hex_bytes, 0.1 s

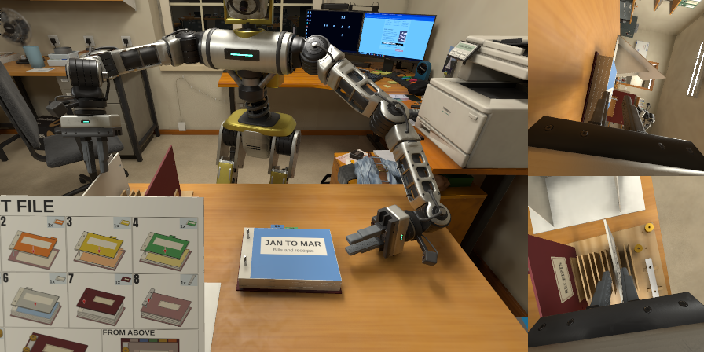R -388 350 568, 1 93 -35, -100 0 -3, 18. L 197 467 439, -95 12 -30, -12 -99 0, 24. Base. Camera 1327, 0 55 84, 100 -1 0

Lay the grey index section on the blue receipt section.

7CC803879800800800D6B800800800800800800C8D800800800
